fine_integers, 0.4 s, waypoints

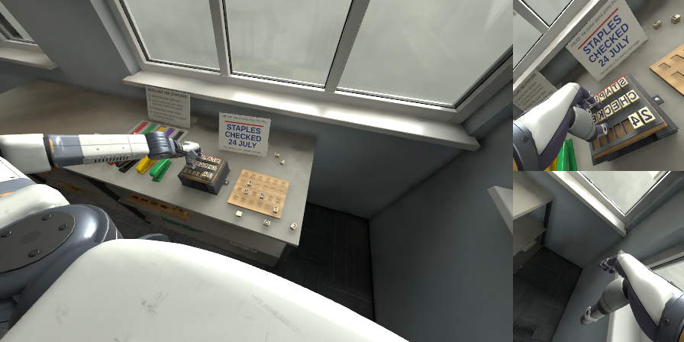R 346 -471 304, 0 0 -100, 100 0 0, 96, tips 15 -12 123, 21 106 124, 4 106 125, -13 107 122, -28 104 102. L 459 444 105, 0 0 -100, -100 -8 0, 18, tips 15 -23 124, 15 -69 125, 7 -45 69, -10 -41 61, -22 -41 56. Base. Head 22 53. Camera 118 28 675, 56 23 -80, 38 -93 0
34585,-47142,30447,-22209,-22219,-11,9600,1493,-1203,12306,2112,10565,12424,394,10633,12532,-1255,10668,12163,-2813,10437,10222,45945,44362,10484,23053,-21317,-7,1820,1470,-2341,12445,1512,-6869,12503,650,-4454,6909,-984,-4130,6101,-2197,-4063,5570,0,0,0,3857,9262

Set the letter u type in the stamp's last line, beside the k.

34627,-47132,30437,-22208,-22217,-3,9600,1492,-1200,12307,2113,10562,12425,393,10631,12533,-1256,10666,12164,-2813,10435,10223,45887,44276,11611,23056,-21313,-9,1819,1477,-2419,12471,1446,-7028,12583,653,-4454,7210,-983,-4124,6387,-2155,-4061,5806,-2,-5,-1,3855,9262
